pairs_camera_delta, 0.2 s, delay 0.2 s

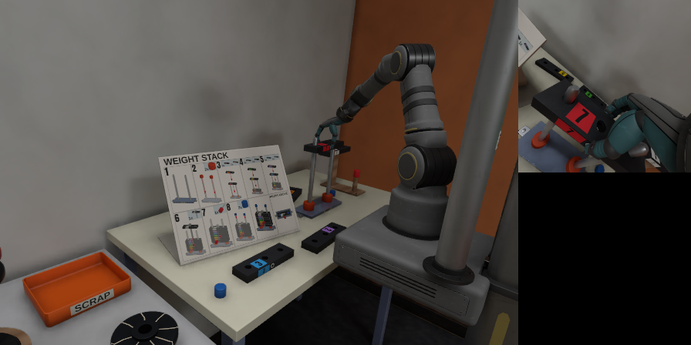R 246 -105 1257, -12 97 22, -70 -24 67, 48, tips 13 9 105, 17 68 105, 3 71 105. Base. Camera 515, 5 -95 -30

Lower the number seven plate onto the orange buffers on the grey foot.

position x=-2 y=+41 z=+12 rotation rx=+0.0 ry=+0.0 rz=+0.1 grip=-15 thumb thumb_x=+3 thumb_y=+39 thumb_z=-12 index index_x=+0 index_y=-26 index_z=-7 middle middle_x=+1 middle_y=-18 middle_z=-4 | base forward=+0 left=+0 turn_left=+0.0
